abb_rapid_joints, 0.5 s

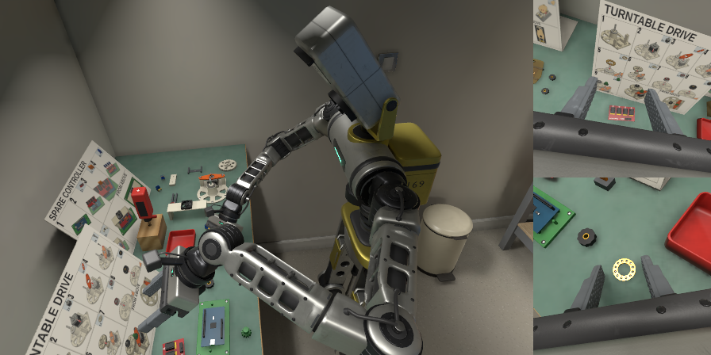R joints 43 30 -68 97 -140 46 15, 497 -7 34, 47 53 -71, 75 -66 0, 52. L joints 92 70 -77 108 -119 68 46, 556 356 327, 75 7 -66, 10 -100 0, 66. Torso joints 483. Base. Camera 330 731 902, -3 -79 -61, -100 8 -6
T_ROB_R: MoveAbsJ [42.8,30.0,-67.6,96.9,-140.0,45.9,14.5], vmax, fine, tool0;
T_ROB_R: g_MoveTo 51.6;
T_ROB_L: MoveAbsJ [91.6,70.4,-76.9,107.7,-119.0,68.1,45.8], vmax, fine, tool0;
T_ROB_L: g_MoveTo 65.9;
Set_torso [483.1];
Set_base [0.0,0.0,0.0];

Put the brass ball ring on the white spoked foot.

T_ROB_R: MoveAbsJ [41.7,27.7,-68.0,93.0,-141.7,43.5,14.1], vmax, fine, tool0;
